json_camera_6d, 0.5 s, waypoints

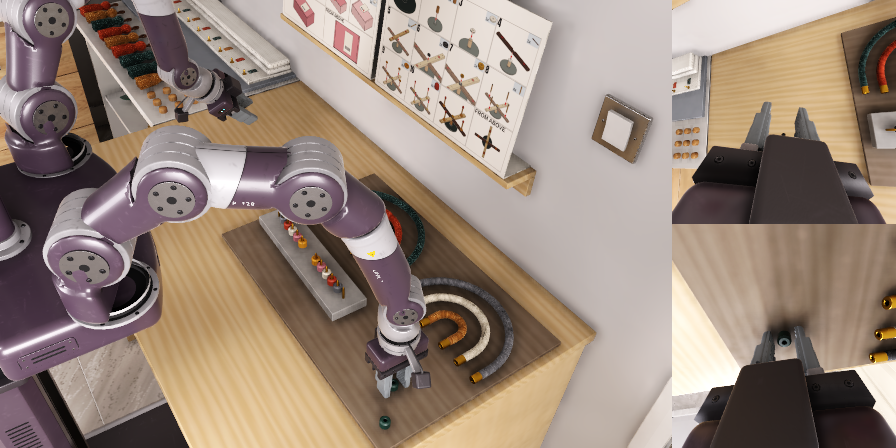R 101 280 1102, 0 74 67, 86 -34 37, 31. L -202 -259 1427, 49 20 85, 30 88 -38, 36. Base. Camera 973, 0 -74 -67
{"right": {"position": [0.101, 0.280, 1.102], "rotation": [-0.504, -0.582, 0.639, 0.864, -0.341, 0.371], "gripper": 0.031}, "left": {"position": [-0.202, -0.259, 1.427], "rotation": [0.819, -0.437, -0.372, 0.296, 0.877, -0.378], "gripper": 0.036}, "base": [0.000, 0.000, 0.000]}

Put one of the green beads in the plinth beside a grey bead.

{"right": {"position": [0.101, 0.279, 1.101], "rotation": [-0.511, -0.577, 0.637, 0.860, -0.348, 0.374], "gripper": 0.012}, "left": {"position": [-0.203, -0.259, 1.428], "rotation": [0.819, -0.437, -0.372, 0.297, 0.877, -0.378], "gripper": 0.036}, "base": [0.000, -0.001, 0.000]}
